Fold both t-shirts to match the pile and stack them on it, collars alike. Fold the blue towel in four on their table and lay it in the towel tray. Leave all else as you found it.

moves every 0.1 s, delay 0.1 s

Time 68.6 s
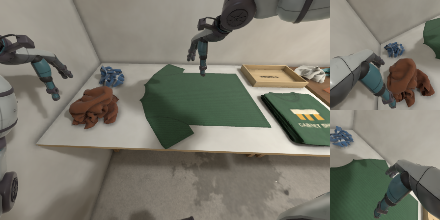C550 R537563377500600500477500597119t521486652i530630654m506630655e636473291 L395565342500600499524500403119t521514652i530370654m506370654e369598254 E486549

hold
E490497
E465491
E433483
E408476
E402474
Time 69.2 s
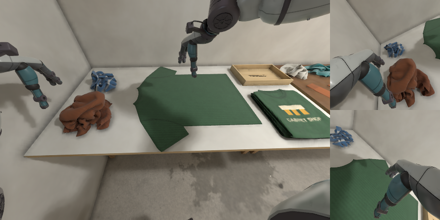C547 R514564381500600500462500592119t521486652i530630654m506630655e625474311 L379565324500600499539500408119t521514652i530370654m506370654e367599232 E477547

E419479
hold
hold
hold
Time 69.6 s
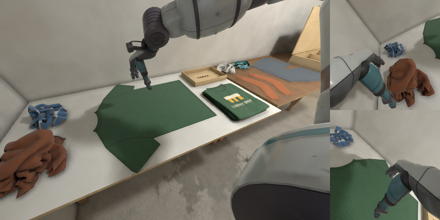C542 R465566376500600500435500576119t521486652i530630654m506630655e592476344 L355567280500600499566500425119t521514652i530370654m506370654e372601189 E459542

hold
hold
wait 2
B499499499
B497496496
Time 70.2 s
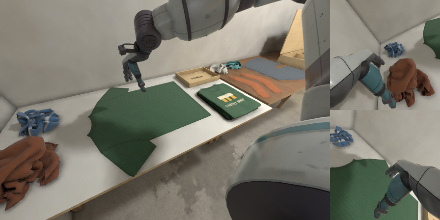C542 R463566376500600500433500575119t521486652i530630654m506630655e591476346 L354567277500600499567500426119t521514652i530370654m506370654e373601187 E458542

B493490492
B488484486
B484478481
B480473476
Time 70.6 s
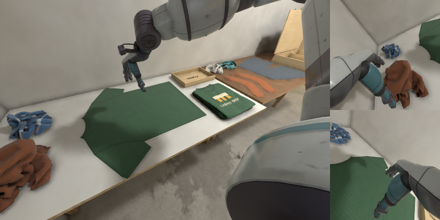C542 R463566376501600500433501575119t521486652i530630654m506630655e589476346 L354568277500600499567499426119t521514652i530370654m506370654e372601186 E458542

B477469473
B475466471
B473464469
B472463468
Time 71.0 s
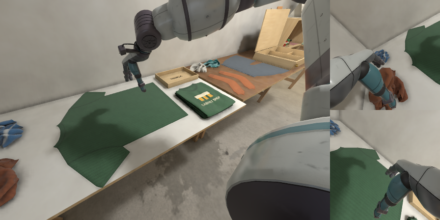C542 R463566376500600500433500575119t521486652i530630654m506630655e591476346 L354567277500600499567499426119t521514652i530370654m506370654e373601187 E458542

B472463467
B474465468
B475467470
B477470473
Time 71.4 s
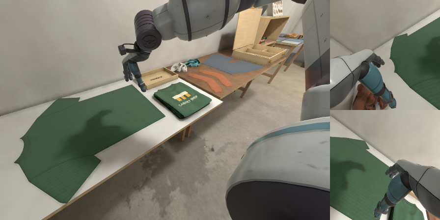C542 R462566376500600499433500575119t521486652i530630654m506630655e590476346 L354567277500600499567500426119t521514652i530370654m506370654e372601187 E458542

B480473477
B484478481
B489484486
B493490491
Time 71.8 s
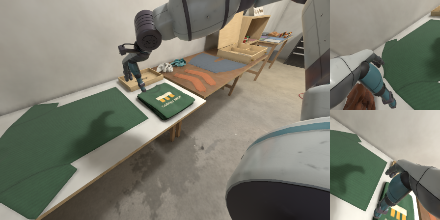C542 R462566376499600500433500575119t521486652i530630654m506630655e590476346 L354567277499600499567500426119t521514652i530370654m506370654e372601187 E458542

hold
hold
hold
hold
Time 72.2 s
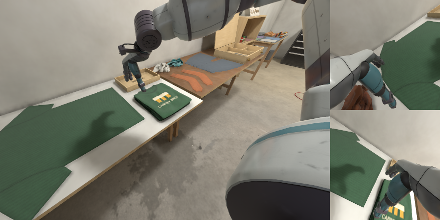C542 R463566376500600500433500575119t521486652i530630654m506630655e591476346 L354567277500600499567500426119t521514652i530370654m506370654e373601187 E458542

hold
hold
E508500
E531502
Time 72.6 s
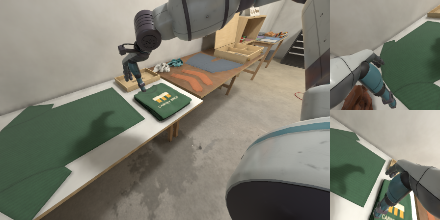C542 R463566376500600500434500575119t521486652i530630654m506630655e591476345 L355567278500600499567500425119t521514652i530370654m506370654e373601188 E458542

E565504
E598507
E619509
E623509
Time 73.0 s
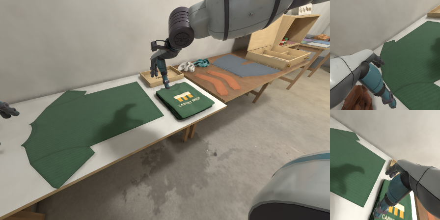C544 R513565380500600500461500592119t521486652i530630654m506630655e624475310 L379567322500600499539500408119t521514652i530370654m506370654e367600231 E477543

E608508
E576505
hold
hold
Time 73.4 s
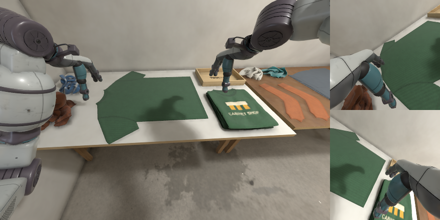C545 R568565364500600500498500600119t521486652i530630654m506630655e646475258 L422566360499600500502500400119t521514652i530370654m506370654e378600280 E499545

hold
hold
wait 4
L502498501
L505496502501501501500e497494502
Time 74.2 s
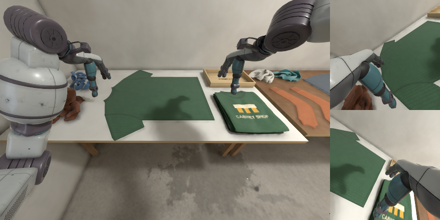C545 R571565363500600500500500600119t521486652i530630654m506630655e647475255 L425566362499600500500500400119t521514652i530370654m506370654e379600283 E500545

L509493503503502502500e493489503
L512491503504502502500e490486503
L516490503504502502500e490483505
L518488503504503503500e488479506
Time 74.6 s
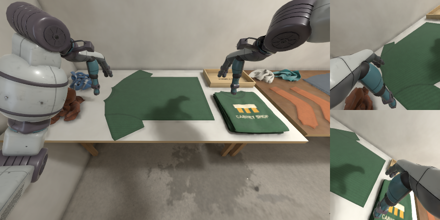C545 R571565363500600500500500600119t521486652i530630654m506630655e647475255 L428564363497600503498503400119t521514652i530370654m506370654e376596284 E500545

L520489503505503503500e486476505
L522490502505504503500e485473505
L522491501505504503500e483470504
L522493500505504503500e481467502
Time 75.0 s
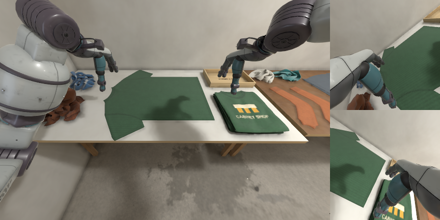C545 R571565363500600500500500600119t521486652i530630654m506630655e646475255 L436559365492599509494509401119t521514652i530370654m506370654e371586286 E500545

L521496499504504503500e480465500
L519500497503504502500e479463497
L516504495503504502500e478463494
L512507494502503501500e477463491
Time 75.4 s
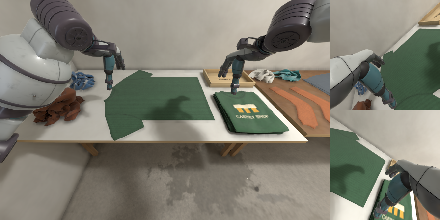C545 R571565363500600500500500600119t521486652i530630654m506630655e646475255 L445558365487598516487514402119t521514652i530370654m506370654e361567287 E500545

L508511493501502501500e477462489
L504514491500501500500e476463485
L500518489499501499500e479465483
L496519489498500498500e478466480
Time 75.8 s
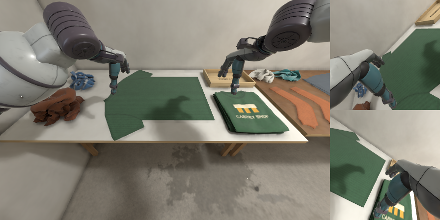C545 R571565363500600500500500600119t521486652i530630654m506630655e646475255 L448563361485597517485515402119t521514652i530370654m506370654e353552282 E500545

L492521488497499497500e481469479
L489522487496498497500e482472478
L488523485495497496500e481475476
L487522485495497496500e484477477
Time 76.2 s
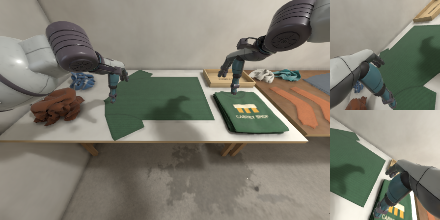C545 R571565363500600500500500600119t521486652i530630654m506630655e647475255 L445572356487598513487511401119t521514652i530370654m506370654e345540274 E500545

L486520485496496495500e484480475
L486519485496496495500e486482476
L487518486496496495500e488487478
L488516487496496496500e490490481
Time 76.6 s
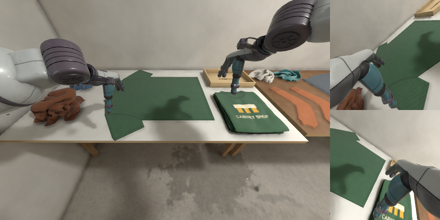C545 R571565363500600500500500600119t521486652i530630654m506630655e647475255 L440580350493600507493506400119t521514652i530370654m506370654e339533264 E500545

L490514488496496496500e491493483
L491511490497497496500e494493485
L493509492497498497500e496494489
L495506494498498498500e495495491
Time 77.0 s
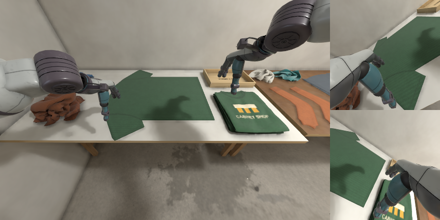C545 R571565363500600500500500600119t521486652i530630654m506630655e646475255 L436586345498600502498502400119t521514652i530370654m506370654e336531258 E500545

L498505495
L499502498499499499500
hold
hold
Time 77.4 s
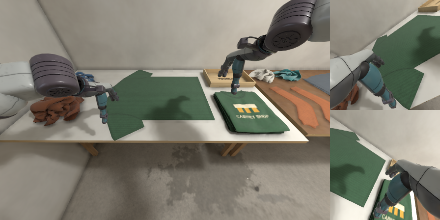C545 R571564363500600500500500600119t521486652i530630654m506630655e647474255 L435587343500600500500500400119t521514652i530370654m506370654e336530256 E500545

hold
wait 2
L499500500
hold
hold
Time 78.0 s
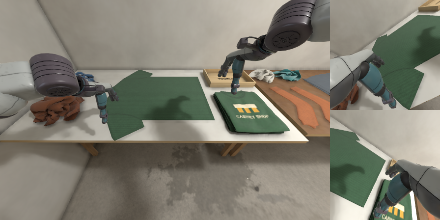C545 R571564363500600500500500600119t521486652i530630654m506630655e647474255 L435587343500600500500500400119t521514652i530370654m506370654e336530256 E500545

hold
R499502500t500502501i500498501m500498500 Lt500498501i500502501m500502500
R499504500t500505501i500495501m500494500 L501502500t500495501i500505501m500506500
R498508500t500508501i500492501m500491500 L501504499t500492501i500508501m500509500
R497512500t500510501i500491500m500490500 L501506498t500490501i500509500m500510500
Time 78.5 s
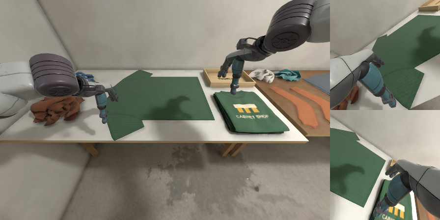C545 R571565363500600500500500600116t522490653i530625655m506626654e646475256 L435587343500600500500500400115t522510653i530375655m506374654e336530256 E500545

R495517500t500510500i500490500m500490500 L501508497t500490500i500510500m500510500
R495519501t500511500i500490500m500489500 L501510496t500489500i500510500m500511500
R495521501t500511500i500490500m500489500 L502511496t500489500i500510500m500511500
R495522501t500511500i500489500m500489500 L502510496t500489500i500511500m500511500
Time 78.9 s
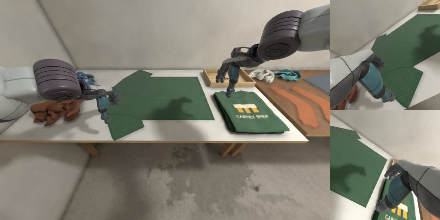C545 R569572363500600499500501600089t522503653i530612655m506613654e645476260 L435591342500600500500500400089t522497653i530388655m506387654e336531256 E500545

R495522500t500511500i500489500m500489500 L503510496t500489500i500511500m500511500
R495522500t500510500i500489500m500489500 L502511496t500490500i500511500m500511500
R495522500t500510500i500489500m500489500 L502511497t500490500i500511500m500511500
R495522500t500508500i500495500m500495500 L502511497t500492500i500505500m500505500
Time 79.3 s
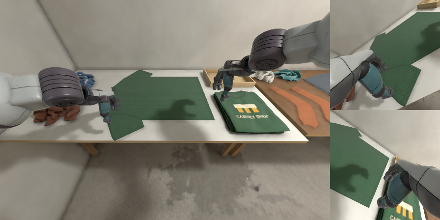C545 R567581363500600499500501600063t522516653i530599655m506599655e644479265 L436595340500600500500500400062t522484653i530401655m506401655e336533256 E500545

R496522500t500502500i500496500m500496500 L502511496t500498500i500504500m500504500
R496522500t500502500 L502511496t500498500
R496522500i500497500 L502510496i500503500e501500501
R496522500t500508499i500494499m500497499 L502510496501500500500t500492499i500506499m500503499
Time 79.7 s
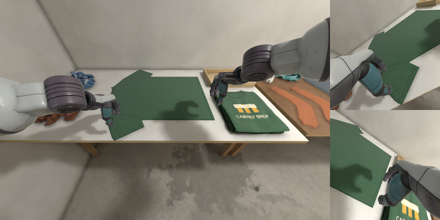C545 R565591363500600499500501600052t522521653i530593655m506594654e643482270 L437600339500600500500500400052t522479653i530407655m506406654e336534257 E500545

R497522501t499500500i500499500m500499500 L502510497t499500500i500501500m499500500
R498523500t500499500i500502500 L501512496t499500500i500498500m499500500
R498522500t500498500 L502511496m500499500
R498521500501500500500m500501500 L502510496t500501500
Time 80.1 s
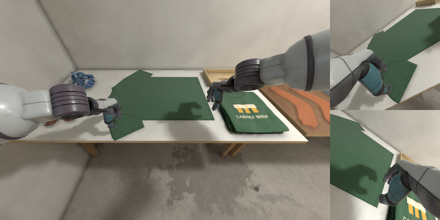C545 R564600363500600499500501600049t521523653i530592655m506593654e642487275 L438604337500600500500500400049t521477653i530408655m505407654e336536257 E500545

R498518500 L502508497
R499515500 L501507497
R499510500 L501505498
R499506500 L500503499
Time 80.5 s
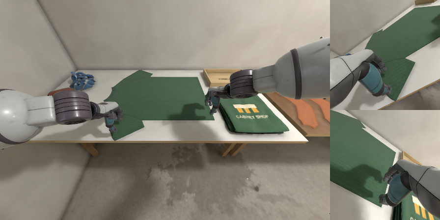C545 R563607363500600500500500600050t521523653i530593655m506593654e642490277 L438607336500600500500500400050t521477653i530407655m506407654e336537257 E500545

R500502500
L500500500
hold
hold
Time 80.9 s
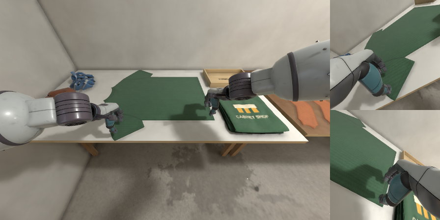C545 R563608363500600500500500600050t521523653i530593655m506593654e642491278 L438608336500600501500501400050t521477653i530407655m506407654e336537257 E500545

hold
hold
R499500501
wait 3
R500502500 L500502500
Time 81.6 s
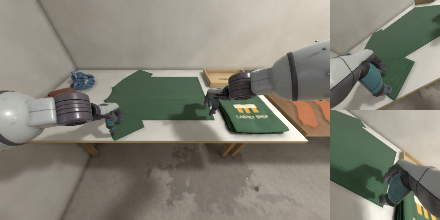C545 R563608363500600500500500600050t521523653i530593655m506593654e641491278 L438608336500600501500501400050t521477653i530407655m506407654e336537257 E500545

R500504499 L500505499
R500507499 L500507499
R500508499 L500508499
R500509500 L500509500
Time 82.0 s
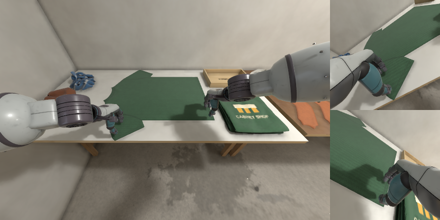C545 R563611363500600500500500600050t521523653i530593655m506593654e641493279 L438611336500600501500501400050t521477653i530407655m506407654e336538257 E500545

R500508500 L500509499
R500507499 L500507499
R500506499 L500505499
L500503500
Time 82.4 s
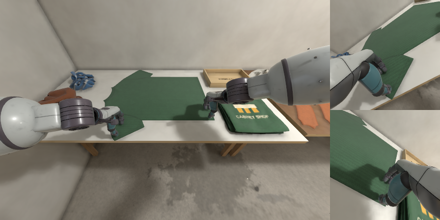C545 R563614363500600500500500600050t521523653i530593655m506593654e641495280 L438614335500600501500501400050t521477653i530407655m506407654e336540257 E500545

hold
R500500500
hold
L500501500
R500503500 L500503500
R500505500 L500505500
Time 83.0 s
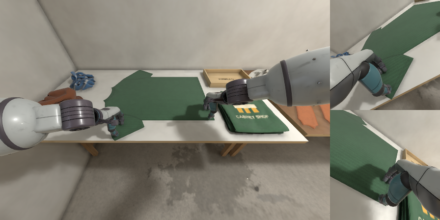C545 R563614363500600500500500600050t521523653i530593655m506593654e641495280 L438614336500600501500501400050t521477653i530407655m506407654e336540257 E500545

R500505500 L500504500
L500502500
hold
hold
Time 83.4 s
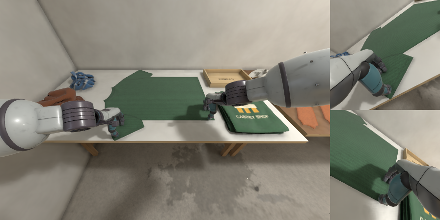C545 R563616363500600500500500600050t521523653i530593655m506593654e641496281 L438615335500600501500501400050t521477653i530407655m506407654e336540257 E500545

R500502500 L500503500
R500504500 L500504500e501498502
L500504500
Lt501500500m500500501
hold
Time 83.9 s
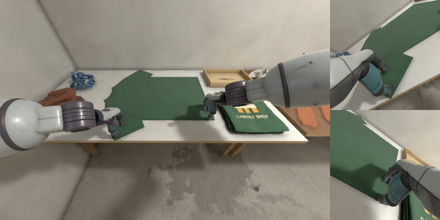C545 R563616363500600501500499600050t521523653i530593655m506593654e641496281 L438615336500600501500501400050t521477653i530407655m506407655e336539258 E500545

Li501501500
Rm500499500
hold
Ri500499500
hold
hold
Ri501499500
Lm500499500
Li499500500
Rm499500501
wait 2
Lt501499501
Ri499499500m500499500
R500502501500500500500t500503500i499496500m500495500 Lt501496500i500504500m500503500
R500503501502500500500t500504500i500495500m501494500 L500503501502500500500t500494500i500505500m500505500
R500503502t500504500i500495500m501494500 L500503502503500500500
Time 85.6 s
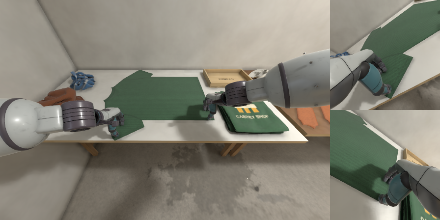C545 R563616363500600501500499600046t521525653i530591655m505590655e642497281 L438615336500600500500500400048t521476654i529408655m506408654e336539258 E500545

R501503502t500504500i500495500m500494500 L500503502i500505500m500505500
R501503504i500495500m500494499 L500504504t500494500i500505500m500505500
R500503504t500504500i500495500m500494499 L500504505i500505500m500505500
R500503504t500504500i500495500m500494500 L500504505t501494499i500505500m500505500
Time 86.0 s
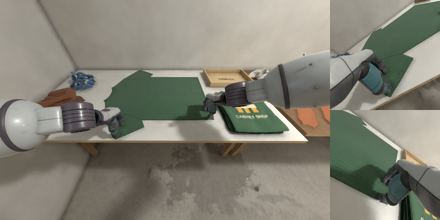C545 R563616364500600502500498600037t521527653i530585655m506583654e642497281 L438615337500600502500502400037t521472654i529415655m506414654e337540258 E500545

R500503504t500505500i500494500 L500504504t501499499i500505500m500505500
R500503504t500505500i500494500m500495500 L500504504i500505500m500505500
R500503504t500505500i500494500m500495500 L500503504i500505500m500505500
R500503504t501505500i500494500m500495500 L500503504i500506500m500505500
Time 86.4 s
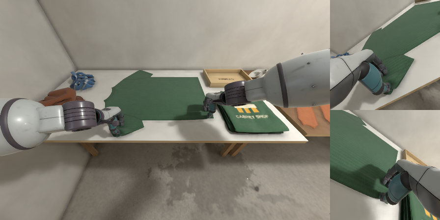C545 R563616365500600502500498600027t521531653i530579655m506577655e641497282 L439615338500600502500502400031t521471653i529420655m506420654e337540259 E500545

R500503504t501506500i500494500m500495500 L500503504t501500500i501506500m500505500
R500504503t501506500i500493500m500495500 L500503504i501506500m500505500
R500504503t500506500i500493500m500495500 L500503504i500506500m500505500
R501504503t500506500i500493499m500495500 L500503504i500506500m500505500
